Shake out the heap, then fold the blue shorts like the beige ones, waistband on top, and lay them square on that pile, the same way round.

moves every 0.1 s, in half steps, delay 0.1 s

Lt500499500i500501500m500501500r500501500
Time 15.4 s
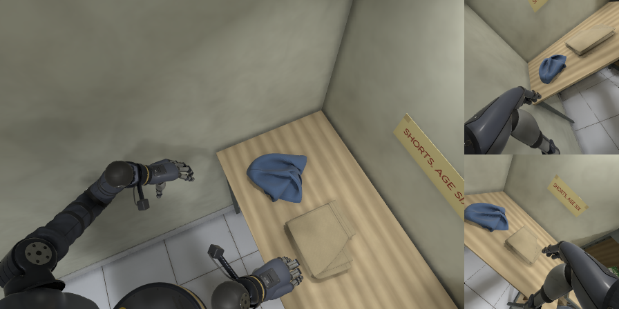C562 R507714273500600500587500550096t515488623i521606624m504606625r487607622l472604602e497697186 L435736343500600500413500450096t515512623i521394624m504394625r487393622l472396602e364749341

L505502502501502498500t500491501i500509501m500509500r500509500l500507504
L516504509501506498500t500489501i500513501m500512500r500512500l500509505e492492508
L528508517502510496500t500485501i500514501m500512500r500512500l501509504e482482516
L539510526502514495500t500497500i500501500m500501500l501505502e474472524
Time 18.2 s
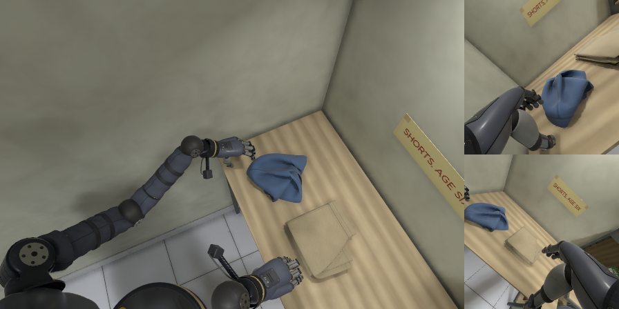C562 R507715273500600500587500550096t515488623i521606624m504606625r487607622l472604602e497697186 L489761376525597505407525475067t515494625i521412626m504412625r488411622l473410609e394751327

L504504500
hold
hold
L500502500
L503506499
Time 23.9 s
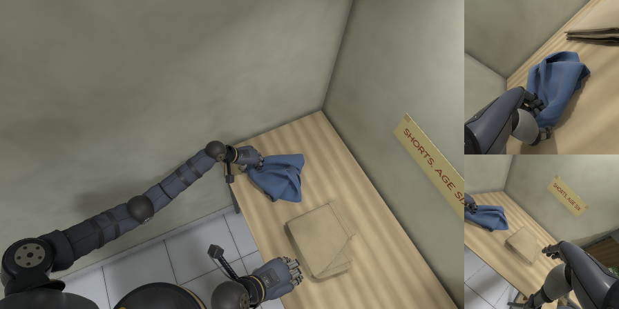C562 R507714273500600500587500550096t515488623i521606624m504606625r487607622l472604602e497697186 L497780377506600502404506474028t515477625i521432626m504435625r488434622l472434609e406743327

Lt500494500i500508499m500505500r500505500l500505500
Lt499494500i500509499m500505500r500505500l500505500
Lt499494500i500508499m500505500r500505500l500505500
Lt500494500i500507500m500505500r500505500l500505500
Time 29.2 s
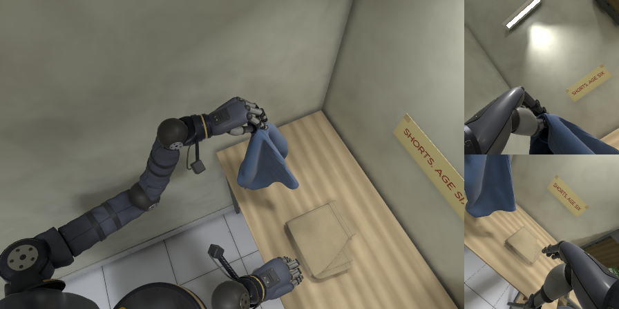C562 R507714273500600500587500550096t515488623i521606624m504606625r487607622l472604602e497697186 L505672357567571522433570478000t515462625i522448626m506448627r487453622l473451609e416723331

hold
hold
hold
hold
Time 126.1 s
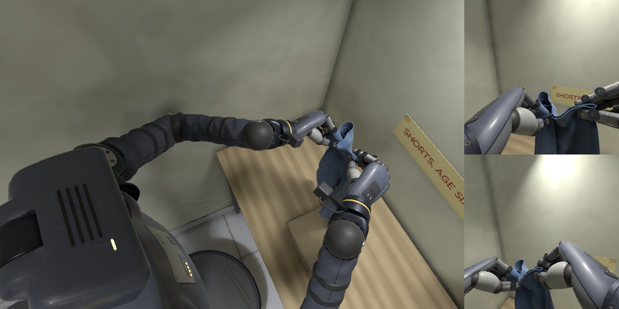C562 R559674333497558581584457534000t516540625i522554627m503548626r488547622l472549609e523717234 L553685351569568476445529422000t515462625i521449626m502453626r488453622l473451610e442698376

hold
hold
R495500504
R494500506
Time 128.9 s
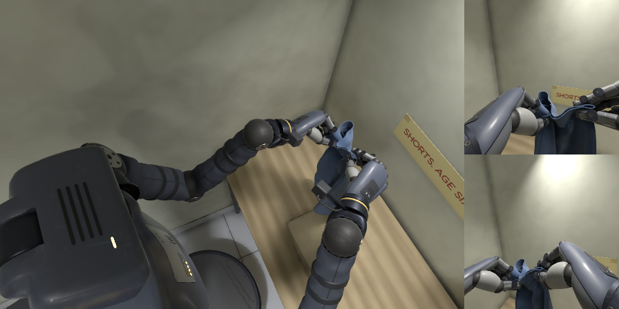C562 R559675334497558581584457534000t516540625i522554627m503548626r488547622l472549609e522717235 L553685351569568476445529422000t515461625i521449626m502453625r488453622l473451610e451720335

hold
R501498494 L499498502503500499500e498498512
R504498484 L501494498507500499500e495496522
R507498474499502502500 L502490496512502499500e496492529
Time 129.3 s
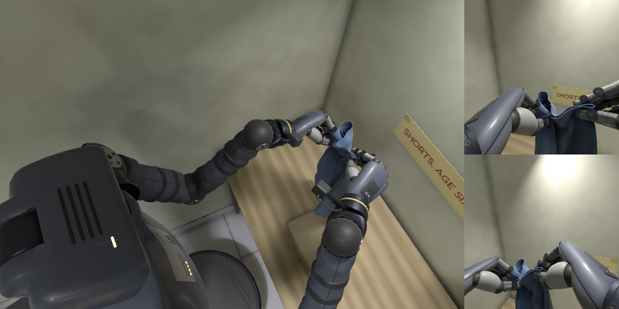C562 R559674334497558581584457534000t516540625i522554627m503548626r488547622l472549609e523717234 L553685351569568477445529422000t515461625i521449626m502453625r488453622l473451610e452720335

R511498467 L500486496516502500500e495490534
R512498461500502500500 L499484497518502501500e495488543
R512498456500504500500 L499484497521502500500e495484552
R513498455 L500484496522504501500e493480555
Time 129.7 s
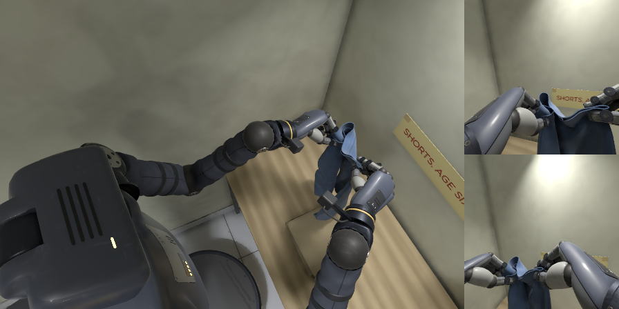C562 R561674327497558581584458533000t516540625i522554627m503548626r488547622l472549609e523717229 L553683351569570484444538426000t515461625i521449626m502453625r488453622l473451610e451718342

R513498455500502500500 L500482496522504501500e495476556
R513496455500502500500 L502482496522504498500e496474554
R514498453500504500500 L502484496522502498500e496474550
R514498453500504500500 L499484497521502500500e499478536
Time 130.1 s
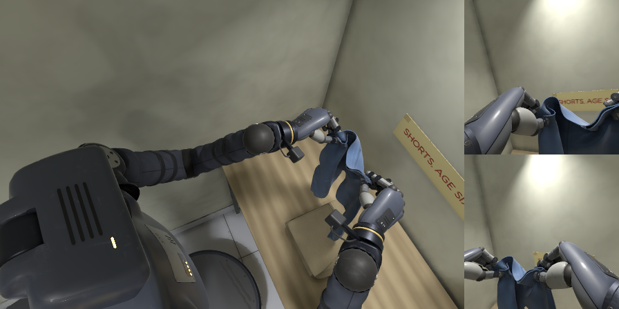C562 R564674317499558581585458531000t516540625i522554627m503548626r488547622l472549609e524717221 L553679350569572494443549435000t515461625i521448626m502453625r488453622l473451610e449713354

R513498455500504500500 L499482497522504501500
R513498455 L500484496522504501500
R513498455500502500500 L500484496521502500500e505496498
R514498457500504500500 L500484496519502499500e506500497
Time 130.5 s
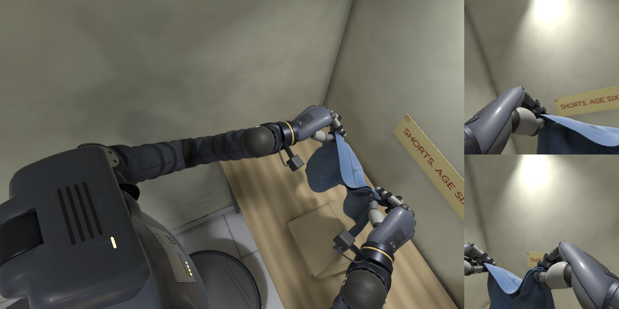C562 R567673307501558581586458529000t516540625i522554627m503548626r488547622l472549609e523717212 L553676350569572504441559445000t515461625i521448626m502453625r488453622l473451610e450710360

R511498463 L500486496519502499500
R507498474 L500490500514502499500
R504498484 L500494500509502500500
R502500492
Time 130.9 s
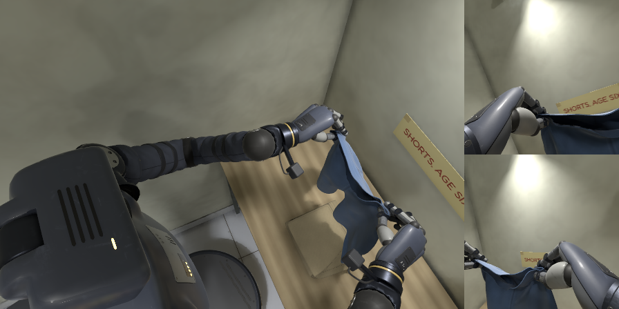C562 R570673300503558581586458527000t516540625i522554627m503548626r488547622l472549609e522716206 L554673350570571513441566454000t515461625i521448626m502453625r488453622l473451610e451709360

hold
R501498498499502502500 L500498500
hold
R500500500500500500500
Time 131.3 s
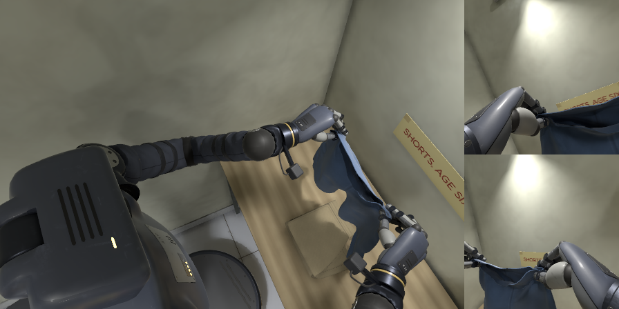C562 R570673298503558581587458527000t516540625i522554627m503548626r488547622l472549609e522716205 L554673350569571514441567455000t515461625i521448626m502453625r488453622l473451610e451709360

hold
hold
R498498499
hold
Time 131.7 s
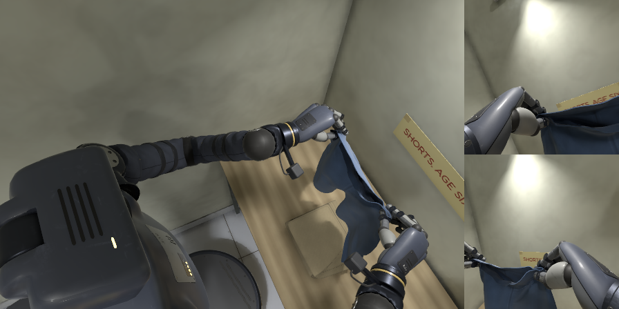C562 R570673298503558581587458527000t516540625i522554627m503548626r488547622l472549609e522716205 L554673350569571514441567455000t515461625i521448626m502453625r488453622l473451610e451709360

hold
hold
hold
R487456495 L485456494
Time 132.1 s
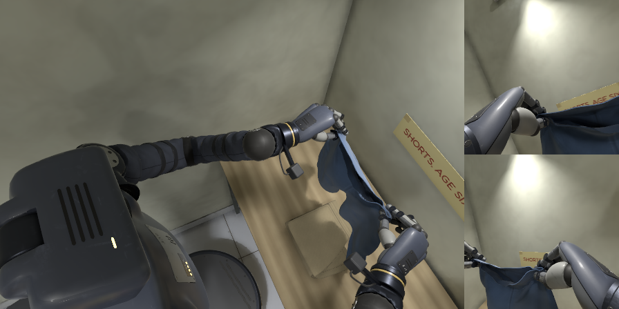C562 R570673298503558581587458527000t516540625i522554627m503548626r488547622l472549609e522716205 L554673350569571514441567455000t515461625i521448626m502453625r488453622l473451610e451709360

R473414490 L472414489
R471408487 L470406488
R482442491 L483440493e530460521
R527538512 L528540511e482502513
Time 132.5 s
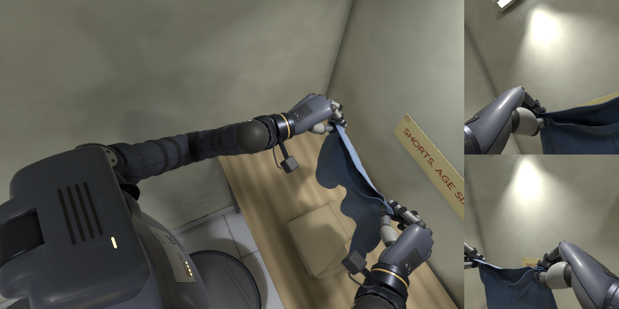C562 R566660297503558581587458527000t516540625i522554627m503548626r488547622l472549609e531710208 L549660348570571514441567455000t515461625i521448626m502453625r488453622l473451610e458703362

R566626529 L566628529e447544492
R556616523 L555616525e456542485
R518536505 L517534507
R461424484 L462424482
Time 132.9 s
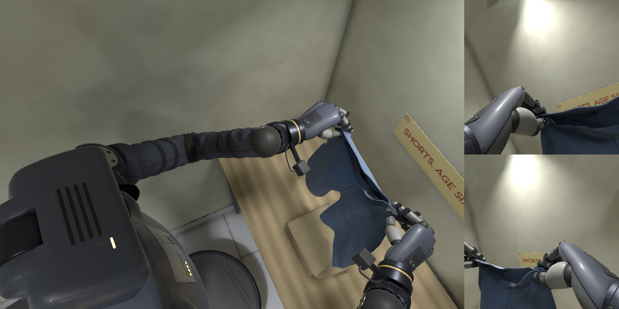C562 R574674300502558581587459527000t516540625i522554627m503548626r488547622l473549609e523715206 L558675352569571514440566455000t515461625i521448626m502453625r488453622l473451610e452707362

R424354468 L425354467e556444519
R439388474 L438384476e548450517
R483474493 L483472493e515484506
R541578520 L542580518e466536491
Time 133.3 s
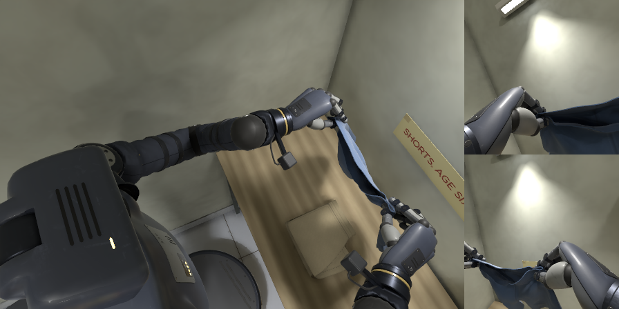C562 R564654296503558581587458526000t516540625i522554627m503548626r488547622l473549609e534707210 L548654347570570514441567455000t515461625i521448626m502453625r488453622l473451610e459699365

R578644533 L578646533e442558480
R558618522 L557620524e455544483
R514534503 L511534506
R459422483 L457420484
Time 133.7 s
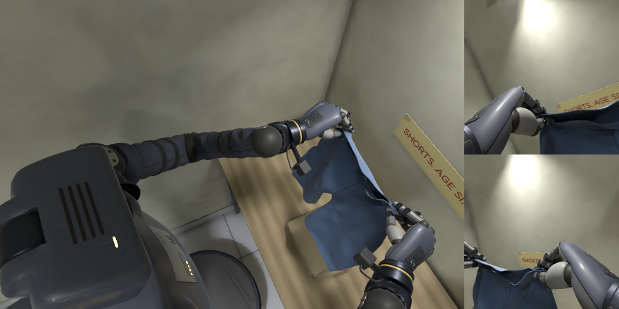C562 R575675301502559581587459527000t516540625i522554627m503548626r488547622l473549609e523715206 L558675352569571514440566455000t515461625i521448626m502453625r488453622l473451610e452707362

R426354469 L426354469e558444520
R441388475 L441386475e551448516
R481472492 L481472492
R524568511 L524570511
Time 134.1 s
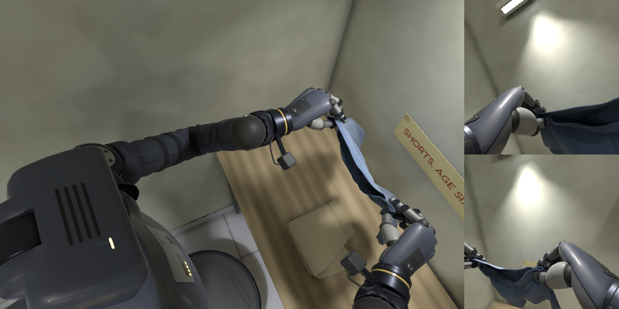C562 R564655296504558581587458526000t516540625i522554627m503548626r488547622l473549609e534708210 L547655347570570514441567455000t515461625i521448626m502453625r488453622l473451610e459699365

R545626517 L544628519
R530602512 L532602513e449544489
R508540502 L507538504
hold
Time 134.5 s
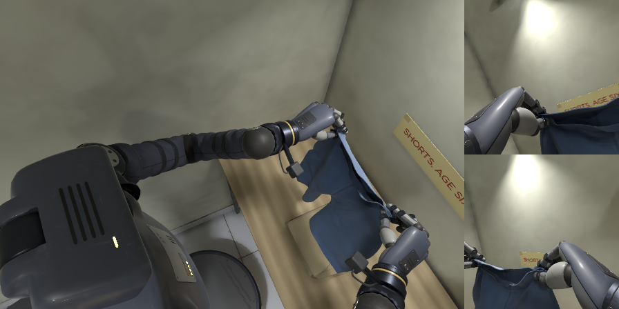C562 R570673299502558581587459527000t516540625i522554627m503548626r488547622l473549609e522716205 L554673350569571514440566455000t515461625i521448626m502453625r488453622l473451610e451707362

L498500499
hold
hold
hold
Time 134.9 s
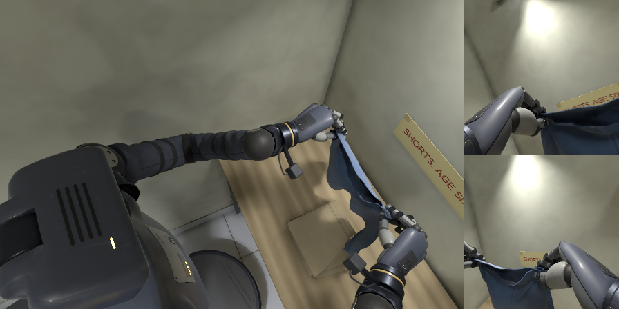C562 R570673298503558581587458527000t516540625i522554627m503548626r488547622l473549609e522716205 L553673350569571514441567455000t515461625i521448626m502453625r488453622l473451610e450707362

hold
R499498497
hold
R501498498
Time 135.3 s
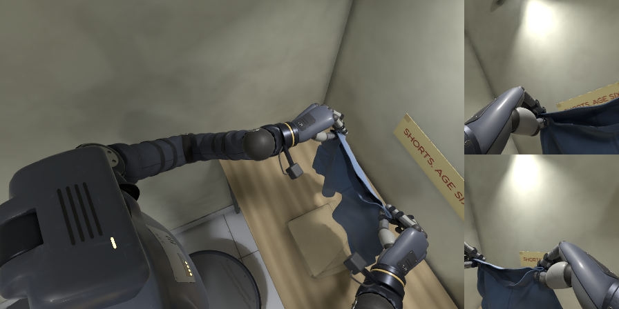C562 R570673298503558581587458527000t516540625i522554627m503548626r488547622l473549609e522716205 L553673350569571514441567455000t515461625i521448626m502453625r488453622l473451610e450707362

hold
hold
L497498501
hold
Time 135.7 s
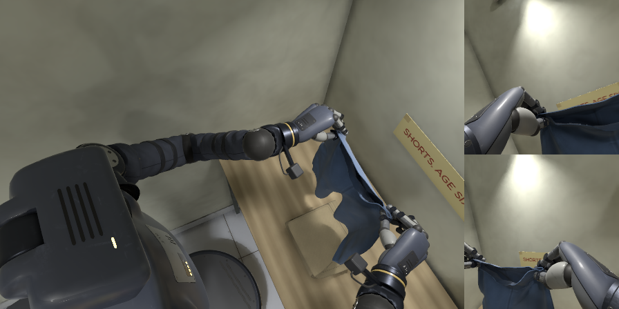C562 R570673298503558581587458527000t516540625i522554627m503548626r488547622l473549609e522716205 L554673350569571514441567455000t515461625i521448626m502453625r488453622l473451610e450707362

hold
hold
hold
hold
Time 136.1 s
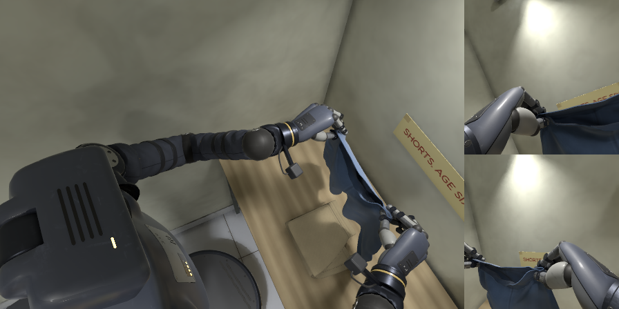C562 R570673298503558581587458527000t516540625i522554627m503548626r488547622l473549609e522716205 L553673350569571514441567455000t515461625i521448626m502453625r488453622l473451610e450707362

hold
hold
hold
hold
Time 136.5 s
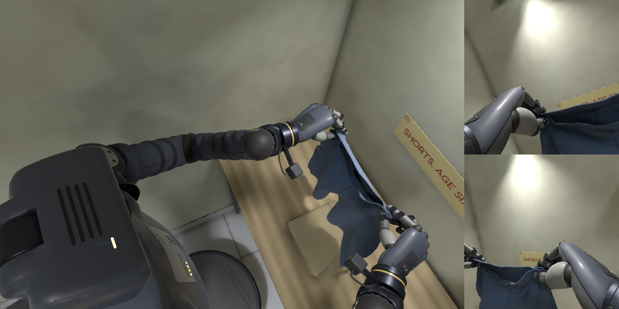C562 R570673298503558581587458527000t516540625i522554627m503548626r488547622l473549609e522716205 L553673350569571514441567455000t515461625i521448626m502453625r488453622l473451610e450707362

hold
hold
hold
hold
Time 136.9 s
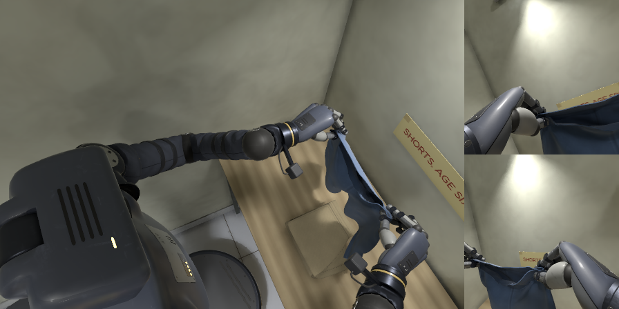C562 R570673298503558581587458527000t516540625i522554627m503548626r488547622l473549609e522716205 L553673350569571514441567455000t515461625i521448626m502453625r488453622l473451610e450707362

hold
hold
hold
hold
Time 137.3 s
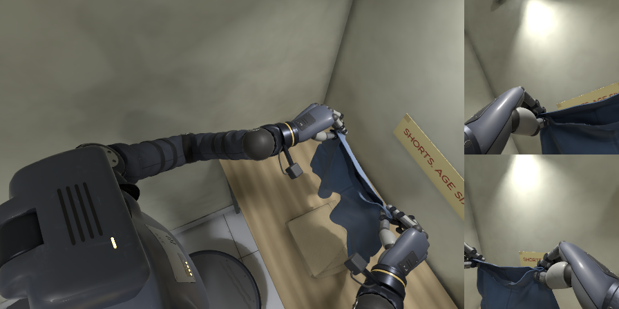C562 R570673298503558581587458527000t516540625i522554627m503548626r488547622l473549609e522716205 L553673350569571514441567455000t515461625i521448626m502453625r488453622l473451610e450707362

hold
hold
hold
hold
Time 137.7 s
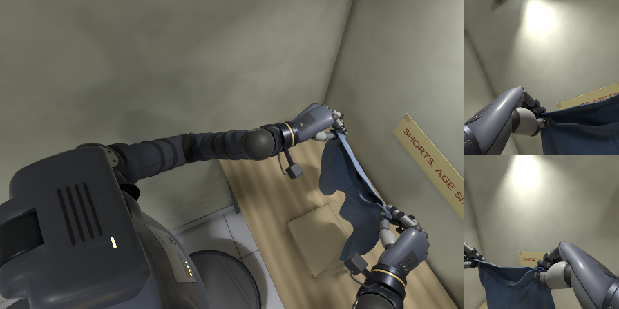C562 R570673298503558581587458527000t516540625i522554627m503548626r488547622l473549609e522716205 L553673350569571514441567455000t515461625i521448626m502453625r488453622l473451610e450707362

hold
hold
hold
hold
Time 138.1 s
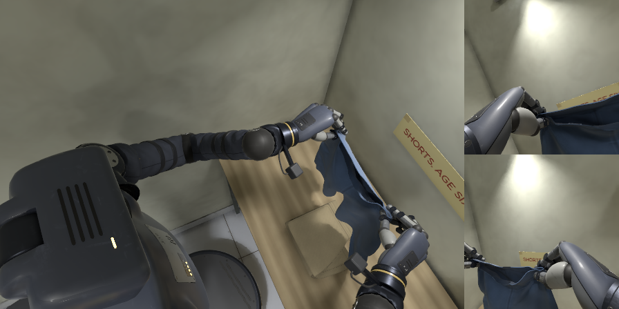C562 R570673298503558581587458527000t516540625i522554627m503548626r488547622l473549609e522716205 L553673350569571514441567455000t515461625i521448626m502453625r488453622l473451610e450707362

hold
hold
hold
hold
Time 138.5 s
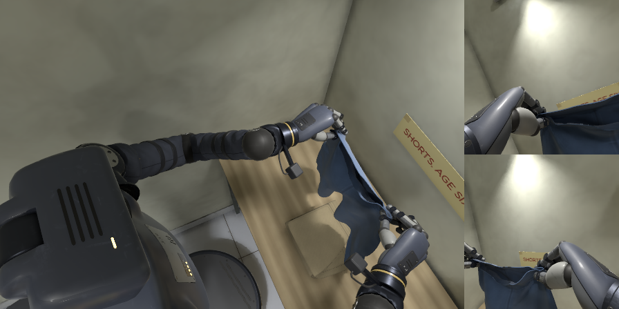C562 R570673298503558581587458527000t516540625i522554627m503548626r488547622l473549609e522716205 L553673350569571514441567455000t515461625i521448626m502453625r488453622l473451610e450707362

R500500500
R501500507 L501500507500496500500
R501500514498498499500 L501500514500494500500
R502498526 L500498525502490501500
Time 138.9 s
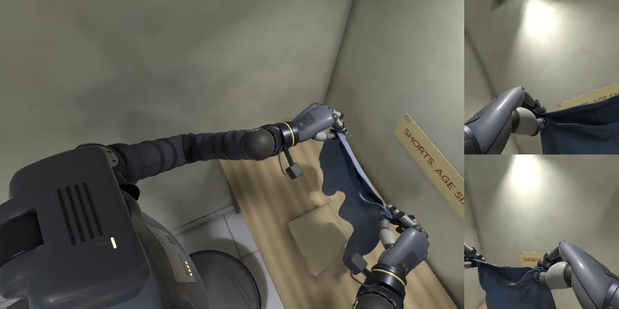C562 R570673299503558581587458527000t516540625i522554627m503548626r488547622l473549609e522716205 L553673351569571514441567454000t515461625i521448626m502453625r488453622l473451610e450707362

R503500536499496497500 L500498534502488501500
R506500544499496497500 L502498542502484501500
R506500548499496497500 L502500547501482503500
R507498551499496497500 L502498547501482503500
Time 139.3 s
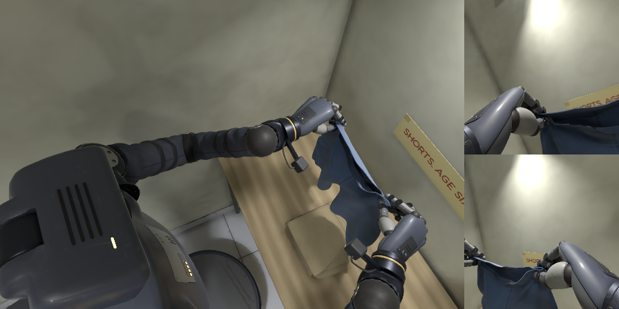C562 R571673306501559581585457530000t516540625i522554627m503548626r488547622l473549609e525715211 L554673358567571521445567450000t515461625i521448626m502453625r488453622l473451610e451707362

R507498551499494497500 L502500547504482502500
R505498550 L503498545504480502500
R505500550499496497500 L504498548501480503500
R505500550499496497500 L504498548501482503500e510486507
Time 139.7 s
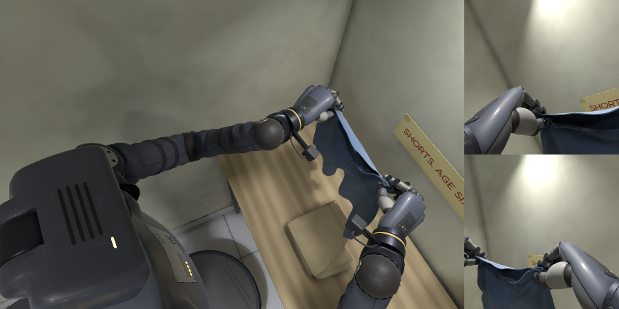C562 R572673317500560580584456533000t516540625i522554627m503548626r488547622l473549609e528714220 L554673368562572531451567444000t515461625i521448626m502453625r488453622l473451610e453705363

R508500549499496497500 L502500547502482501500e507488508
R507498551499494497500 L501500548504480502500
R505500550496494498500 L502500547504480502500
R505500550498496499500 L504498548502482501500
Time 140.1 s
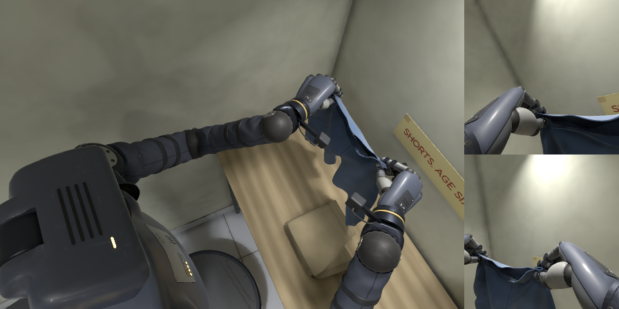C562 R574673328498560580582455536000t516540625i522554627m503548626r488547622l473549609e531712228 L555673379556573540458566438000t515461625i521448626m502453625r488453622l473451610e455703364

R506498548499496497500 L504498548501482503500
R506498548499496497500 L502498547501482503500
R507500551499496497500 L502498547504480502500
R507500551499496497500 L502498547504480502500
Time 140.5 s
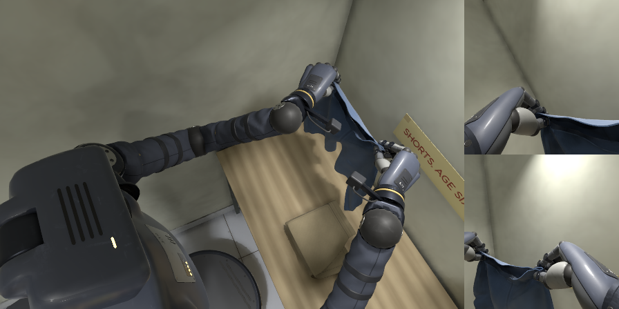C562 R575673339496562579580454540000t516540625i522554627m503548626r488547622l473549609e533709236 L555673389549573548465566434000t515461625i521448626m502453625r488453622l473451610e458701364

R505498550499494497500 L503500545502482501500
R506498544499496497500e519476519 L502500542502484501500
R504500539499496497500e526472507 L503498538502486501500
R504498527e518480505 L502498526501488503500
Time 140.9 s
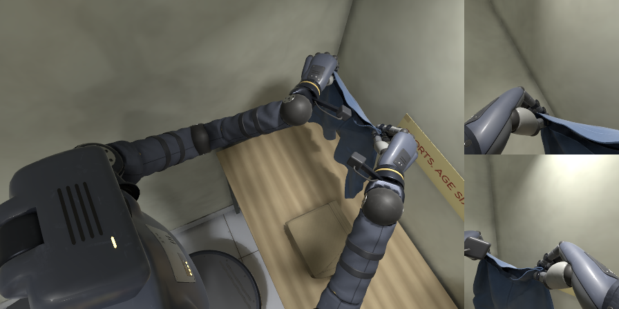C562 R576673350494562578577453543000t516540625i522554627m503548626r488547622l473549609e536705243 L556673399541573555474567431000t515461625i521448626m502453625r488453622l473451610e461698364

R502498517 L502498517502492501500
R501498507500500500500 L500498509
R499498502
hold
